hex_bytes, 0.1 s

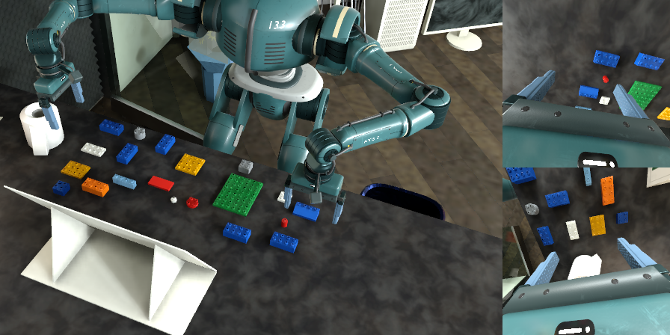R -441 992 1196, 11 99 -4, -34 0 -94, 110. L 191 1044 921, 0 100 0, -93 0 37, 110. Base. Camera 1169, 3 70 71, 100 -4 0

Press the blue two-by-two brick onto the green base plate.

81582C7E87F97B9824000800800800800800800000800800800
